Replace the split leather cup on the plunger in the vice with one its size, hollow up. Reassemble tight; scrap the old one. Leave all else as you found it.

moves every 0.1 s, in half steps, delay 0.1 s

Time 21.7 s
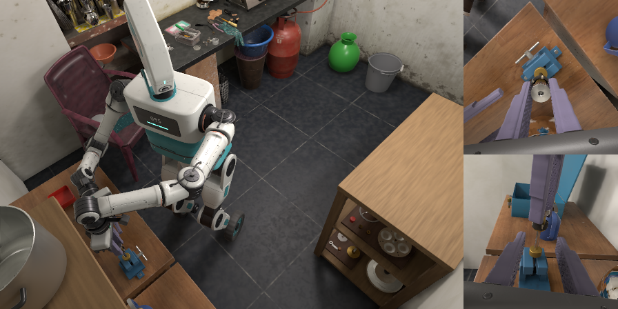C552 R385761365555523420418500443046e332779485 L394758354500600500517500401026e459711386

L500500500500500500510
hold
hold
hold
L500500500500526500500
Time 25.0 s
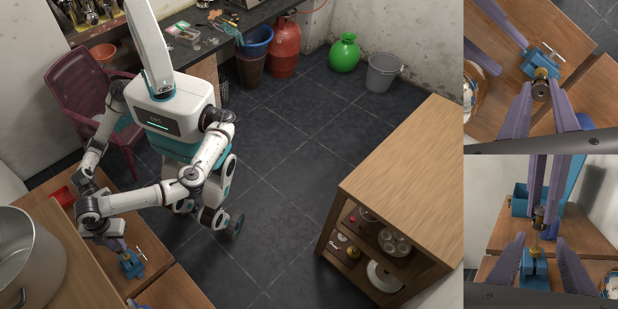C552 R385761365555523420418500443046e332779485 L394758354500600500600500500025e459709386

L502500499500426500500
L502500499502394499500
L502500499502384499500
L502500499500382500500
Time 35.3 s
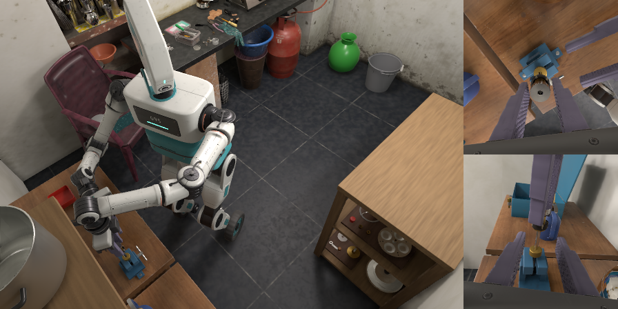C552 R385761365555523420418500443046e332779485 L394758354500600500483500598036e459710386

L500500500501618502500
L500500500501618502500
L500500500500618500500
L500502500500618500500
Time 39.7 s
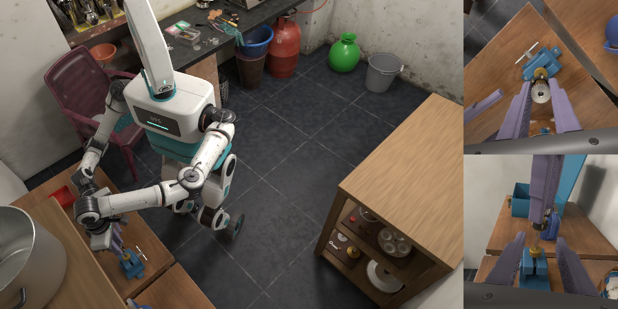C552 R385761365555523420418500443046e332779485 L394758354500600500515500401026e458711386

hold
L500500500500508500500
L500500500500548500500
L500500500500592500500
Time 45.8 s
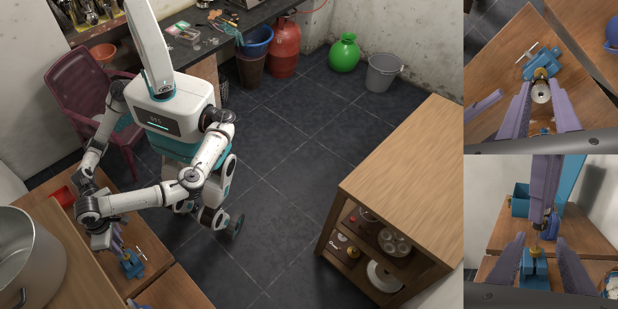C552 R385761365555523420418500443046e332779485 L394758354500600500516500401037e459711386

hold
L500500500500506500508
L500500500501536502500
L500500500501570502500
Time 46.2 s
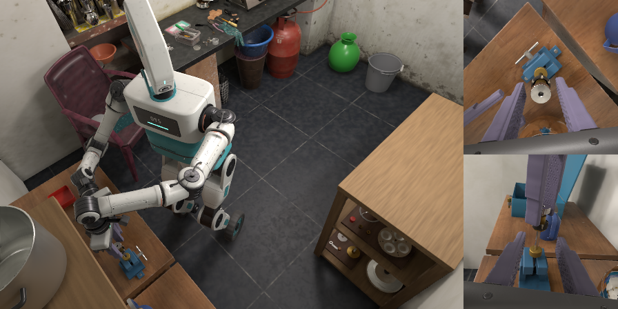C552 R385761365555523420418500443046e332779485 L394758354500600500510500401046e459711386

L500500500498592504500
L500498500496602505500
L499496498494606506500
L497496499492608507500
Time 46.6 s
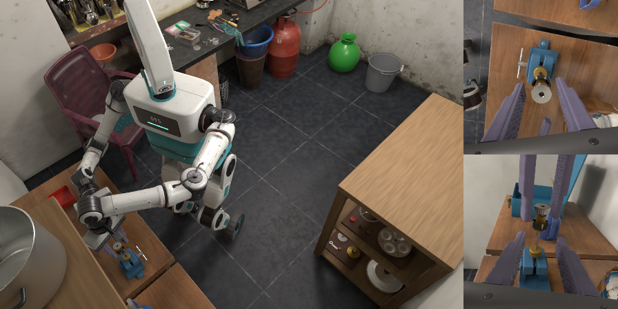C552 R385761365555523420418500443046e332779485 L394758354497600499444498417046e461711385

L499496498490608506500
L499496498488606507500
L499496498485604509500
L497494499484606512492
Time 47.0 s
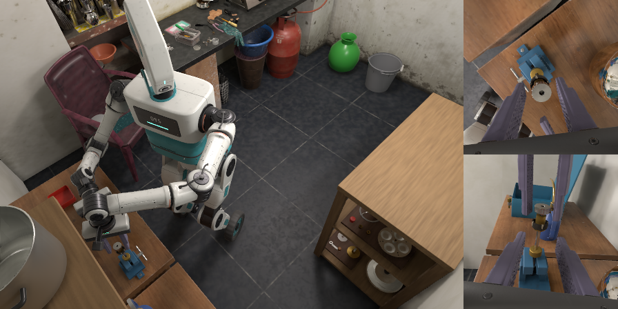C552 R385761365555523420418500443046e332779485 L393757353490599496402489484046e466712384

L497494499479604512500
L497492499475604513500
L499492498470602513500
L498490501468598512500
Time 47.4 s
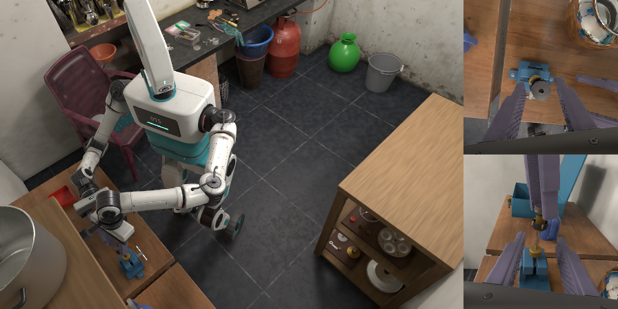C552 R385761365555523420418500443046e332779485 L393755353476597493421485560039e475714382

L498492501468590512500
L498492501469576511500
L498494501481546507500
L501498502494516501462
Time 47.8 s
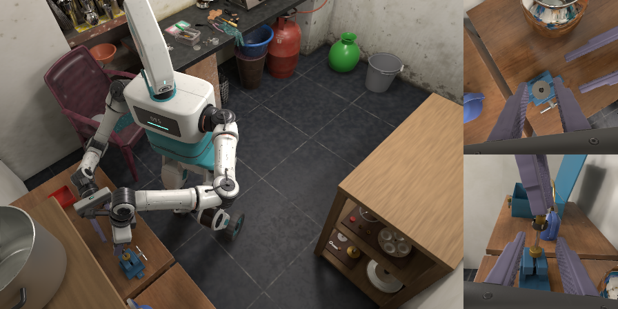C552 R385761365555523420418500443046e332779485 L393753353462592489471499596038e485718381

hold
hold
hold
L500500500500498500500
L500500500500490500500
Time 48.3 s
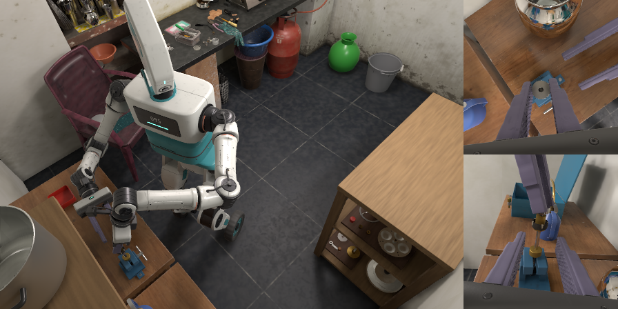C552 R385761365555523420418500443046e332779485 L393753354462592490474500597026e486718381

L500500500500480500500
L499500498500470500500
L499498498500464500500
L502498499502462499500
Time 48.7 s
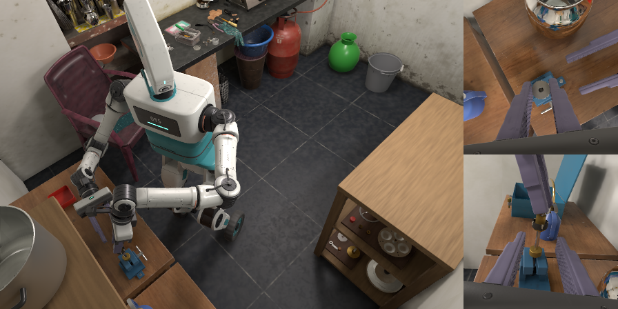C552 R385761365555523420418500443046e332779485 L393753353464592484461500592026e486717382

L502498499500462500500
L502498499500462500500
L500498500500464500500
L500498500500470500500
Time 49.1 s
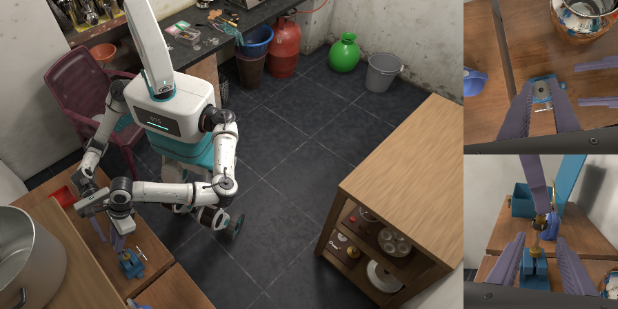C552 R385761365555523420418500443046e332779485 L393753353470592475436500577026e484716382

L502500499500478500500
hold
hold
L500498500500500500500
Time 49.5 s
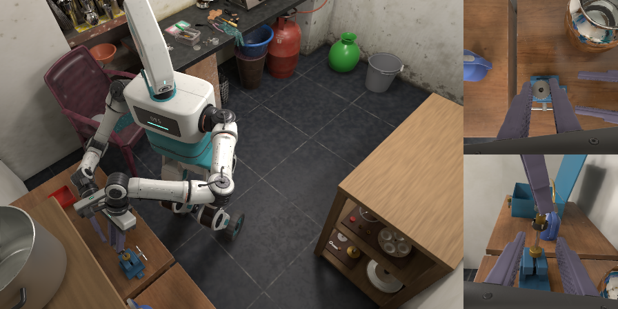C552 R385761365555523420418500443046e332779485 L393753353474592470424500565026e481715382

hold
L502496499500498500500
L511484491500496500500
L528470481500492500500
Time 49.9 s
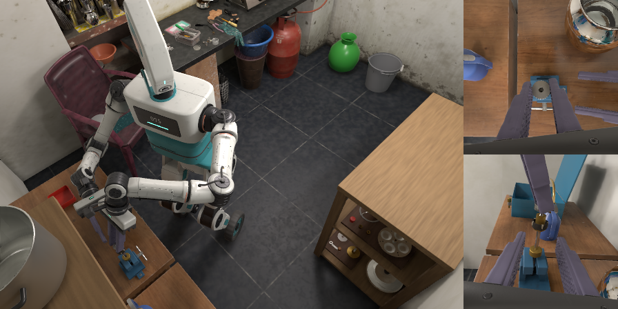C552 R385761365555523420418500443046e332779485 L393752353474592470424500565026e481714382

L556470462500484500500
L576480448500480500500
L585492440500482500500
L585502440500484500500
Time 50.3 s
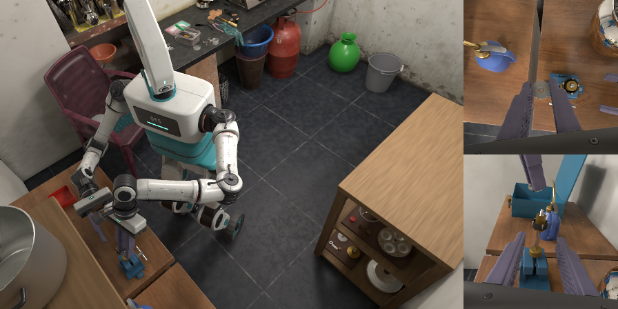C552 R385761365555523420418500443046e332779485 L406747344478592467417500555026e488712382

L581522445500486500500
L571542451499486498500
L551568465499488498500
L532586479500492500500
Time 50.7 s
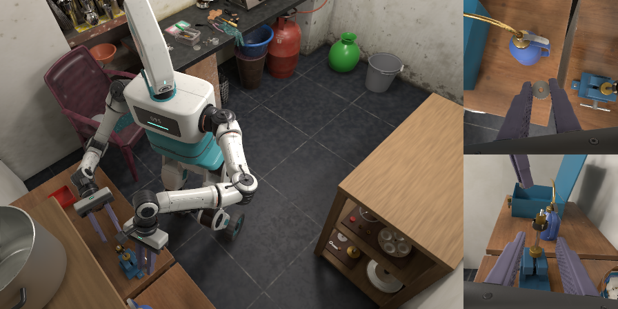C552 R385761365555523420418500443046e332779485 L423753332482592465411500546026e499716383

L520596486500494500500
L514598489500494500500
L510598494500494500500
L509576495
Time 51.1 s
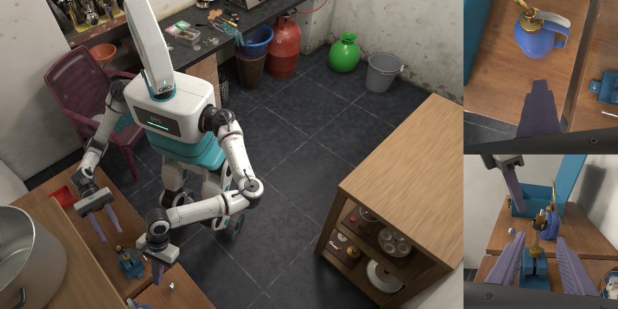C552 R385761365555523420418500443046e332779485 L427774329484592465409500542000e505724384

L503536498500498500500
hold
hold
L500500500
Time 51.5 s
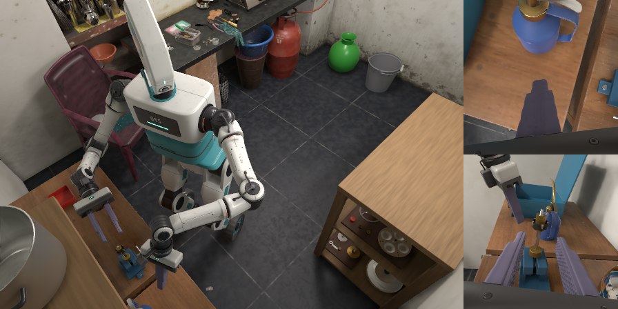C552 R385761365555523420418500443046e332779485 L428782329484592464408500540000e506728385

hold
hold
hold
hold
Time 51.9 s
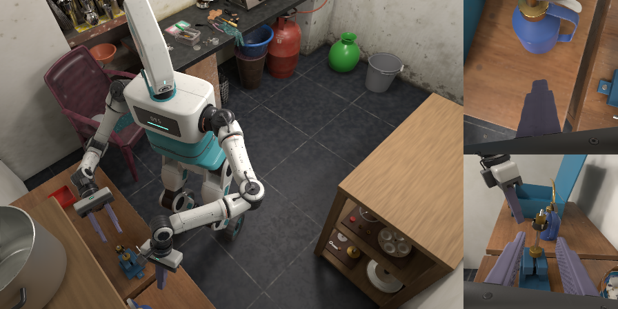C552 R385761365555523420418500443046e332779485 L428782329484592464408500540000e506728385

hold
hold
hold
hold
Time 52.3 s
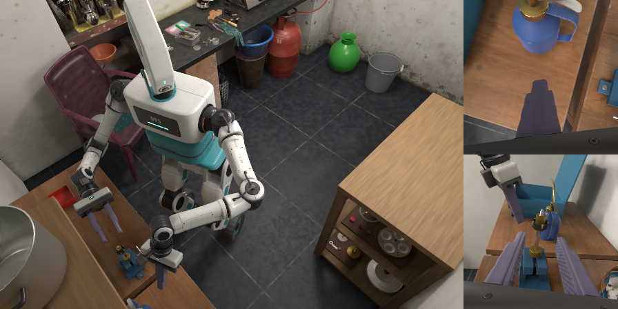C552 R385761365555523420418500443046e332779485 L428782329484592464408500540000e506728385

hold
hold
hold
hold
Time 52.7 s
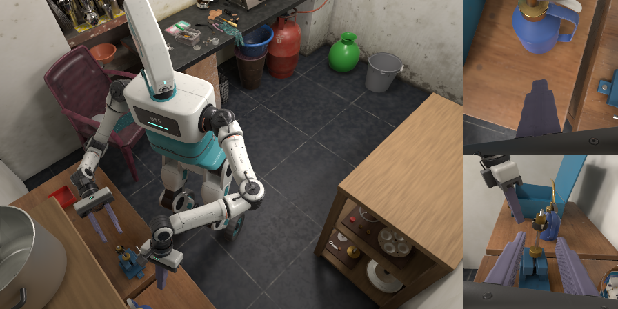C552 R385761365555523420418500443046e332779485 L428782329484592464408500540000e506728385

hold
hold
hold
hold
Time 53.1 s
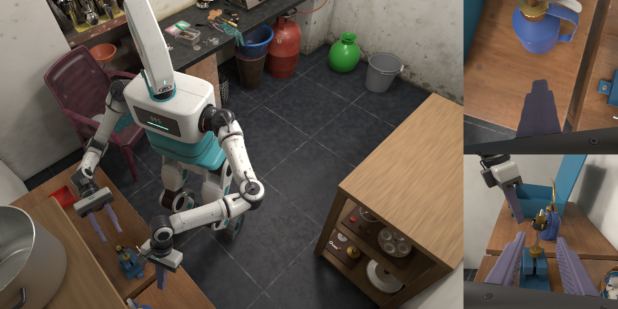C552 R385761365555523420418500443046e332779485 L428782329484592464408500540000e506728385

hold
L521496508500502500515
L545494517500504500540
L569490526502506499540
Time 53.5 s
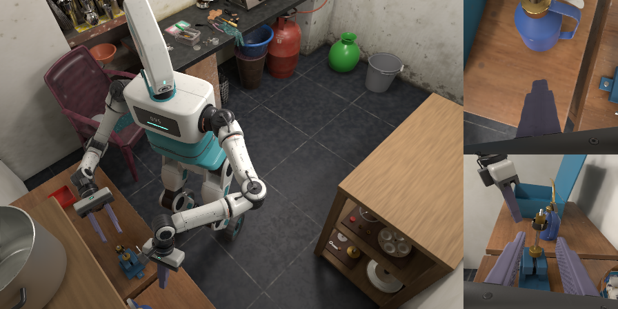C552 R385761365555523420418500443046e332779485 L431781330484592464409500541000e508728386

L581488531502508499540
L588488534502508499540
L588488534502508499540
L588486534503508498533
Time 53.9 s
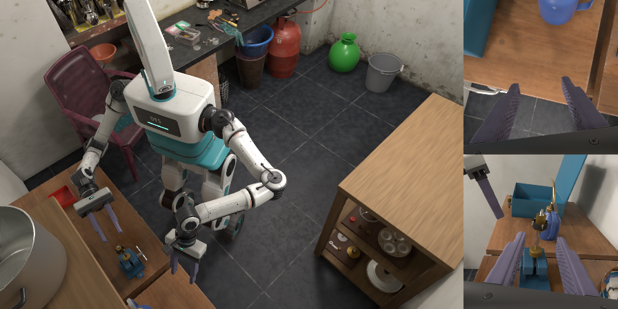C552 R385761365555523420418500443046e332779485 L448779337482592466411500546073e524727393

L588486534503510498518
L588488534502510499500
L588488534502508499500
L587488532503506498500
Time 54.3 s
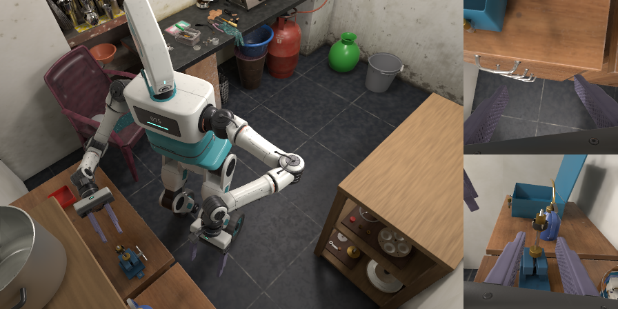C552 R385761365555523420418500443046e332779485 L468776344481593468415500552100e540724406

L581488531503508498500
L564490525
L543494518502504499500
L522498510
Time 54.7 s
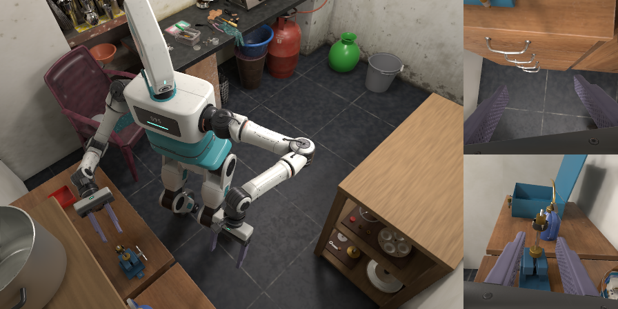C552 R385761365555523420418500443046e332779485 L483773350480593470417500556100e551721421

hold
hold
hold
L512500500500492500491
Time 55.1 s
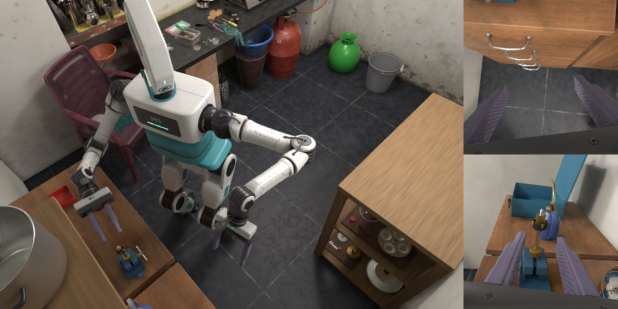C552 R385761365555523420418500443046e332779485 L485773351480593470418500557100e552720423

L526500501500482500475
L539500503500472500500
L544500504500468500460
L549500504500466500460
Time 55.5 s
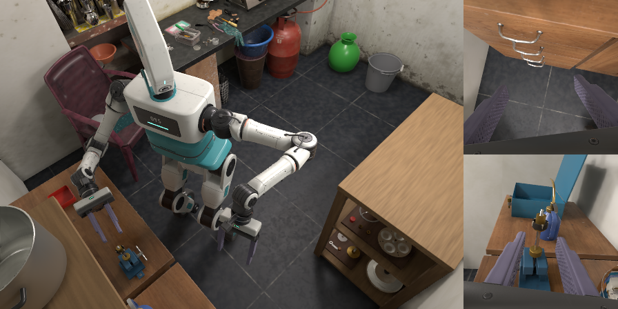C552 R385761365555523420418500443046e332779485 L491773351485593468410500543091e554719426

L549500504500466500462
L549500504500466500500
L549500504500466500467
L550500505500466500500e506500518
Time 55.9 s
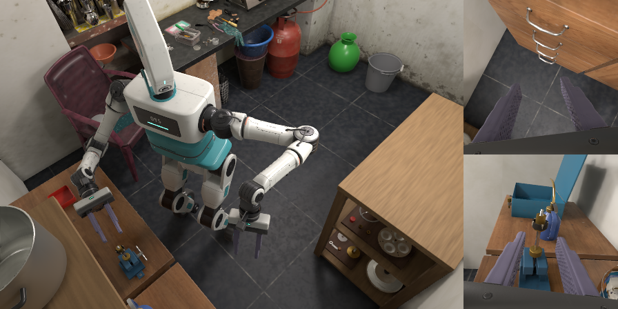C552 R385761365555523420418500443046e332779485 L502773352493593465402500519051e556718432

L548500506500466500480e505504516
L547500505500466500500
L550500505502466499500
L550500505502464499500
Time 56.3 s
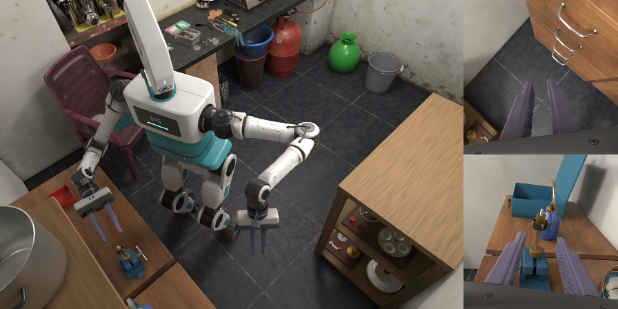C552 R385761365555523420418500443046e332779485 L513773353502593464400499493021e557718436

L550500505500464500500
L548500506500466500500
L545500506500468500500
L535500505499476498500
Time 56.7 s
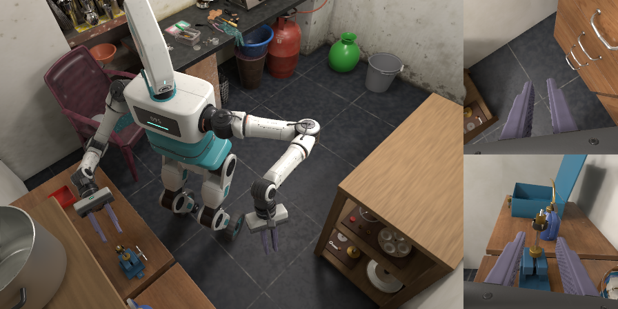C552 R385761365555523420418500443046e332779485 L523773355511594466406499467021e558717439

L525500504499482498500
hold
L503500501
hold
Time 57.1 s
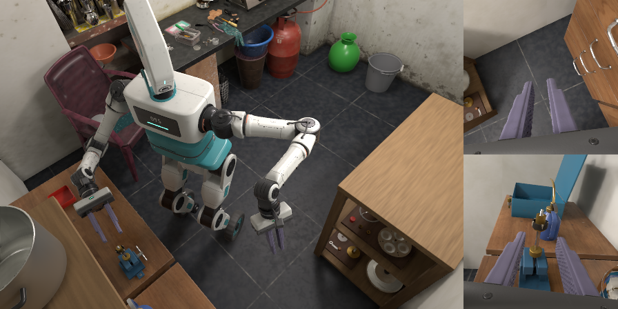C552 R385761365555523420418500443046e332779485 L528773355515593467410500457021e558716440

hold
L513498513502484499500
L526498529502466499497
L535496540499454498500
L542496547498448497500e504500519
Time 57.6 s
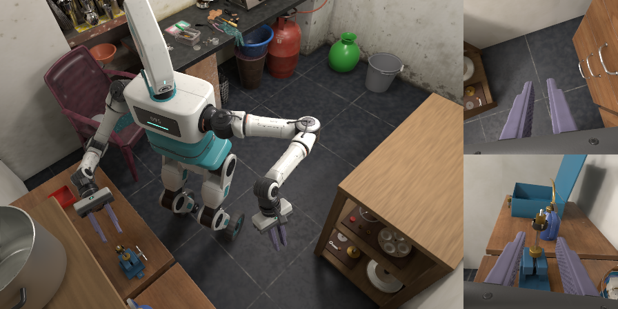C552 R385761365555523420418500443046e332779485 L532773359521593471418500442019e559716441

L544496551501444497500
L541496550501442497497
L540496551501444497500
L542496552499444498500
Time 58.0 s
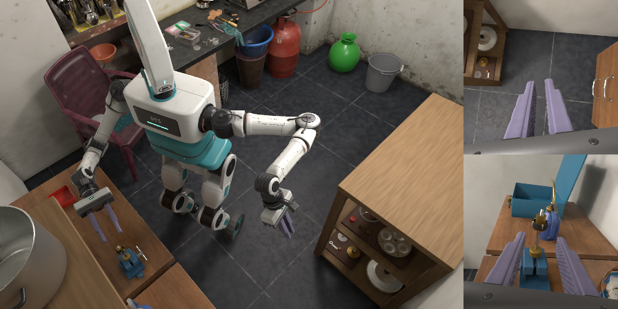C552 R385761365555523420418500443046e332779485 L541772370533593482449501414015e559715445

L542496552499442498500
L541496553501442497500
L538496552501444497500e499474517
L537496550501446497500e495452519
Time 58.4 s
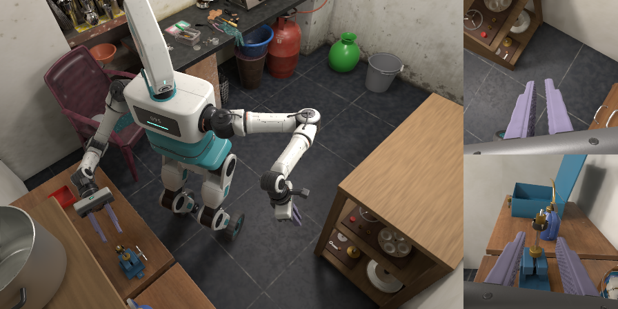C552 R385761365555523420418500443046e332779485 L550771382539592497490501401015e560714449

L531496544501454497500e494454517
L524496532499464498500e494464513
L513498518499480498500
hold
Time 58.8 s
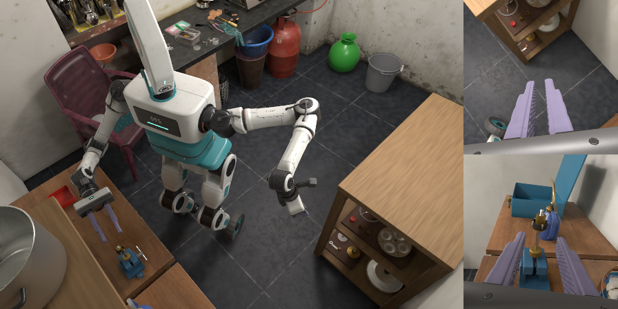C552 R385761365555523420418500443046e332779485 L556770390539591509521500402015e559705453

hold
L499500498500500500500
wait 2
L499502498501502502500
L494506494504504502500
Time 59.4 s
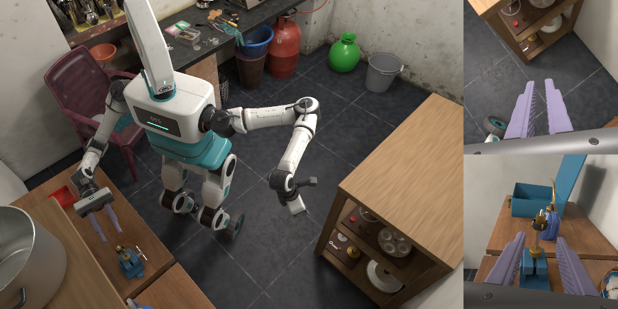C552 R385761365555523420418500443046e332779485 L556770390539591509522500403015e559704453

L487512489506508506500
L479518484510514508500e497498476
L472526480512518512500e494494466
L464532475514522515500e493502457
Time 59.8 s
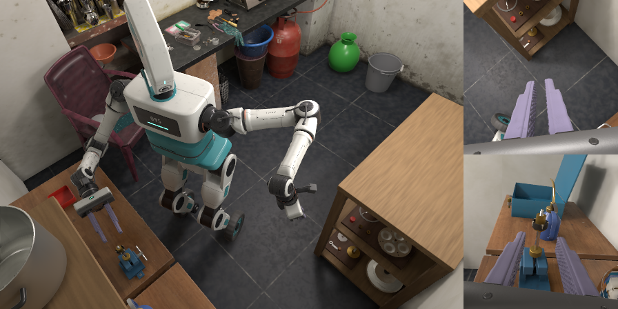C552 R385761365555523420418500443046e332779485 L552773388536593512514507401015e558704449

L456542473517526520500e493508453
L447550473519530524500e490510448
L439560476519530528500e488516444
L429570479519532533500e487528443
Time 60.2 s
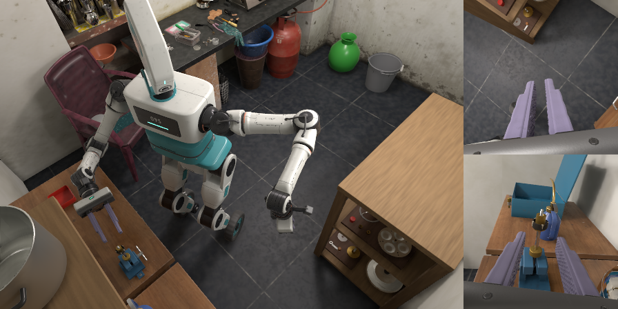C552 R385761365555523420418500443046e332779485 L542783382524595518492521403015e557706439

L423580483520532537500e484536442
L416588492519530540500e482546443
L411594499518528545500e479554449
L409600508515526549500e482562457
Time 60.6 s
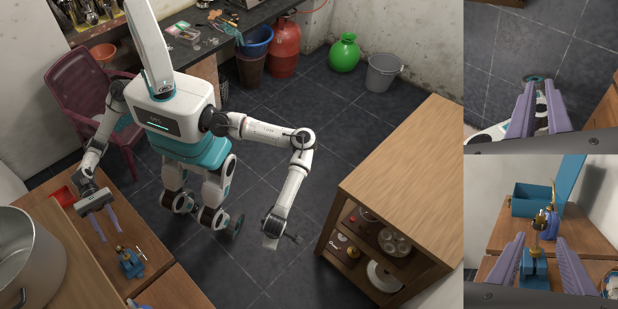C552 R385761365555523420418500443046e332779485 L524801379502595531463529412015e553714426

L411606518515520552500e479570468
L411606527512514551500e481576476
L419608536509508550500e484584493
L429608545505502551500e486588508
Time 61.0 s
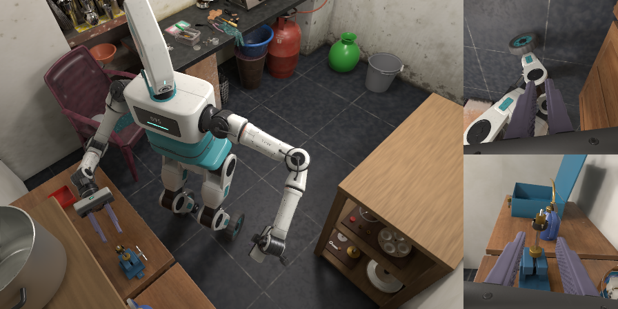C552 R385761365555523420418500443046e332779485 L505824384471586543441520421015e549730418

L438608548501492548500e487588522
L448606545498482543500e488586535
L460604538495470538500e489584548
L476602526491458531500e490578562
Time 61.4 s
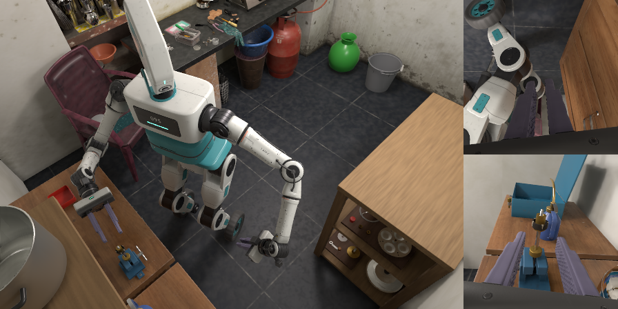C552 R385761365555523420418500443046e332779485 L492848394440569539445500416015e546750422

L495600519489446521500e492572572
L516600519493436509500
L535602523501430497500
L553600531507428489500
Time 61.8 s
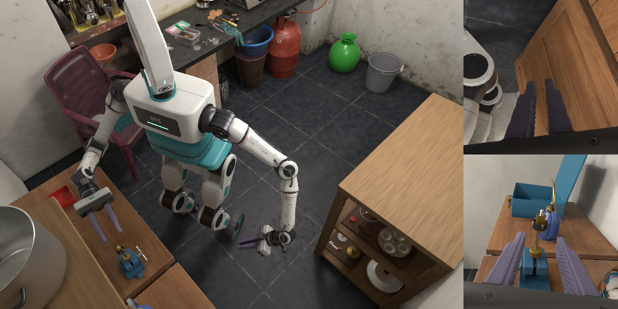C552 R385761365555523420418500443046e332779485 L493870399422562505486490402015e543766437

L572594543511430484500
L585586557513434483500
L590576570514442480500
L589564575516448479500
